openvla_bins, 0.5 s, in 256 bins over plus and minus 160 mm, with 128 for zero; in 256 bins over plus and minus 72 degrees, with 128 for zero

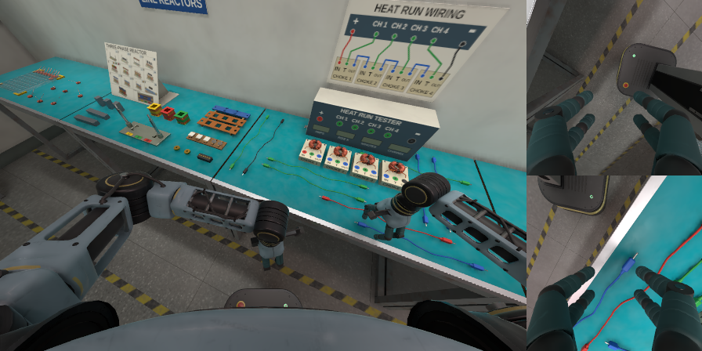R 379 166 587, 0 61 80, -21 -78 59, 54, tips 19 -33 132, 19 36 132, -19 37 132, -19 -37 132. L 17 229 540, 0 61 80, 21 78 -59, 53, tips 19 33 131, 19 -36 132, -19 -36 132, -19 36 132. Base. Head 0 53. Camera 631, 0 -60 -80

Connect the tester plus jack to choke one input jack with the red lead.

128 129 127 128 128 128 59 128 134 128 128 120 128 128 120 128 128 136 128 128 129 127 128 128 128 54 128 120 127 128 137 127 128 137 127 128 119 127 146 127 123 128 128
